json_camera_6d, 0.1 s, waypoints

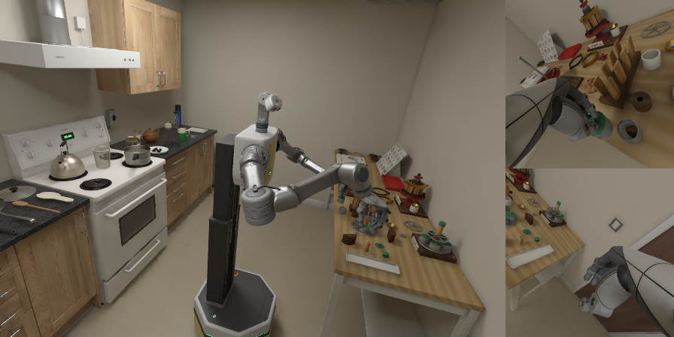R 432 209 1004, -9 92 37, 100 8 5, 33, tips 15 26 134, 25 75 135, 7 75 135, -11 43 71. L 625 185 1881, -7 92 38, -81 17 -56, 5, tips 17 -40 134, 26 -59 135, 7 -62 135, -11 -47 60. Base. Camera 1772, 9 -92 -37
{"right": {"position": [0.432, 0.209, 1.004], "rotation": [-0.021, -0.375, 0.927, 0.996, 0.078, 0.054], "gripper": 0.033, "thumb": [0.015, 0.026, 0.134], "index": [0.025, 0.075, 0.135], "middle": [0.007, 0.075, 0.135], "ring": [-0.011, 0.043, 0.071]}, "left": {"position": [0.625, 0.185, 1.881], "rotation": [0.584, 0.348, -0.733, -0.808, 0.167, -0.565], "gripper": 0.005, "thumb": [0.017, -0.040, 0.134], "index": [0.026, -0.059, 0.135], "middle": [0.007, -0.062, 0.135], "ring": [-0.011, -0.047, 0.060]}, "base": [0.000, 0.000, 0.000]}

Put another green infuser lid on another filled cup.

{"right": {"position": [0.433, 0.209, 1.004], "rotation": [-0.021, -0.375, 0.927, 0.996, 0.077, 0.054], "gripper": 0.033, "thumb": [0.014, 0.026, 0.134], "index": [0.025, 0.075, 0.135], "middle": [0.007, 0.075, 0.135], "ring": [-0.011, 0.043, 0.071]}, "left": {"position": [0.626, 0.220, 1.796], "rotation": [0.573, 0.355, -0.738, -0.815, 0.152, -0.559], "gripper": 0.000, "thumb": [0.018, -0.053, 0.129], "index": [0.024, -0.053, 0.132], "middle": [0.006, -0.055, 0.132], "ring": [-0.011, -0.047, 0.060]}, "base": [0.000, 0.000, -0.001]}
